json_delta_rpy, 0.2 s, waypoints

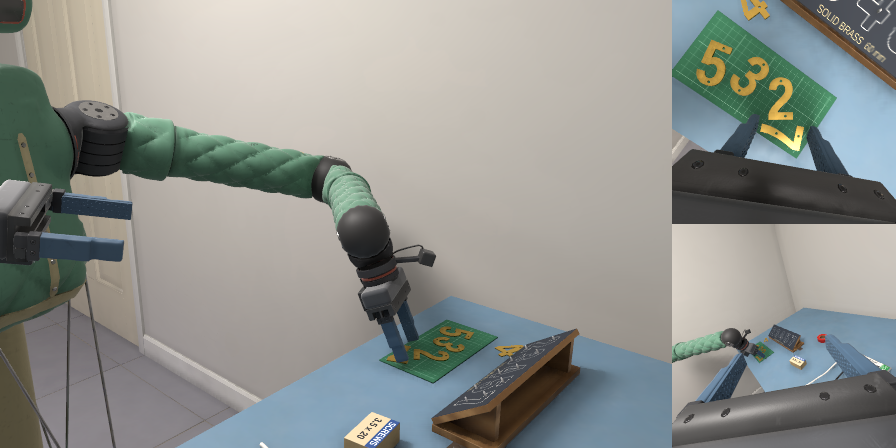R 647 -175 1154, 69 70 -19, 70 -71 -7, 110. L 779 286 845, 37 7 -93, 20 -98 0, 67. Camera 1176 -594 1349, -50 82 -29, 86 52 -1

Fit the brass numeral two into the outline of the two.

{"right": {"position": {"x": -0.2, "y": 0.0, "z": 0.1}, "rotation": {"roll": 0.0, "pitch": -0.1, "yaw": 0.0}}, "left": {"position": {"x": 1.0, "y": 0.6, "z": 13.9}, "rotation": {"roll": -0.3, "pitch": 0.5, "yaw": 0.5}}}
